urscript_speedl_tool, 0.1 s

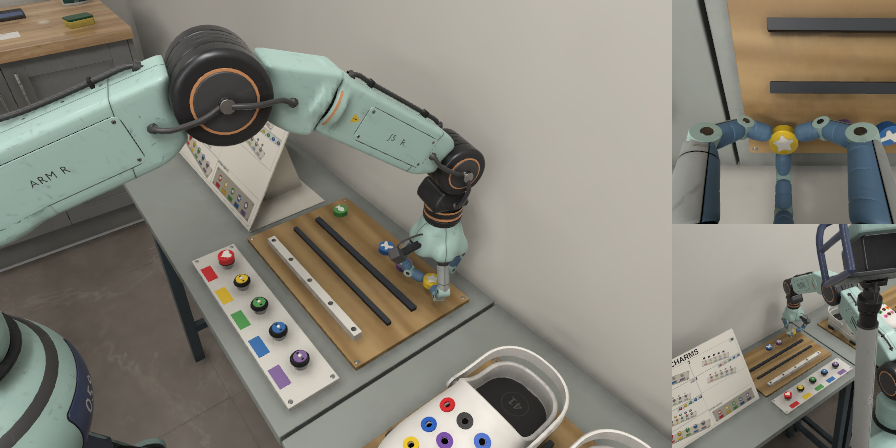R 159 616 595, 0 100 0, -8 0 100, 28, tips 0 -22 132, 18 11 132, -19 10 132. Base. Camera 640, -1 63 78, 100 2 0

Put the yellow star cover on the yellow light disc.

speedl(in_tool([0.111, 0.017, -0.045, 0.00, 0.06, -0.08]), a=5)
rq_move(232)
set_thumb([0.000, 0.000, 0.000])
set_index([0.000, 0.000, 0.000])
set_middle([0.000, 0.000, 0.000])
set_base([0.000, 0.000, 0.00])
